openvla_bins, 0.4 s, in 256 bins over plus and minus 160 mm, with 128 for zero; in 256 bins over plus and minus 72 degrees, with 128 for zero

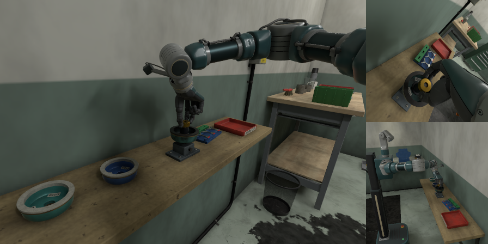R 6 -1 642, -5 95 32, 47 -26 84, 37, tips 15 20 124, 24 73 125, 6 73 125, -10 41 66, -21 39 60. Base. Camera 1165, 5 -95 -31

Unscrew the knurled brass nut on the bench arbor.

128 127 127 126 172 143 78 128 131 128 128 125 128 128 125 128 128 128 128 128 128 128 128 128 128
